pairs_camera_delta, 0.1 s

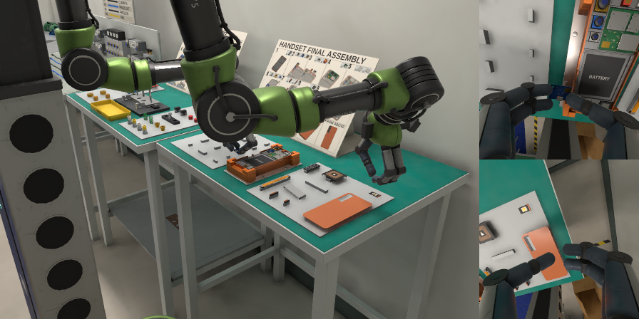R 290 41 917, 2 90 43, 37 39 -84, 10, tips 0 -14 129, 12 13 131, -12 13 131. L -5 -21 1183, -2 90 44, 62 36 -70, 17, tips 0 18 129, 12 -18 131, -12 -15 131. Base. Camera 527, -2 -90 -43

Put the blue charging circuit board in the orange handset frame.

R: position x=+0 y=+0 z=+0 grip=-1 thumb thumb_x=+0 thumb_y=+0 thumb_z=+0 index index_x=+0 index_y=-1 index_z=+0 middle middle_x=+0 middle_y=-1 middle_z=+0 | L: position x=+6 y=+19 z=-33 rotation rx=-0.3 ry=+2.3 rz=+1.6 grip=-4 thumb thumb_x=+0 thumb_y=-2 thumb_z=-2 index index_x=+0 index_y=+2 index_z=+0 middle middle_x=+0 middle_y=+0 middle_z=+0 | base forward=+0 left=+0 turn_left=+0.0
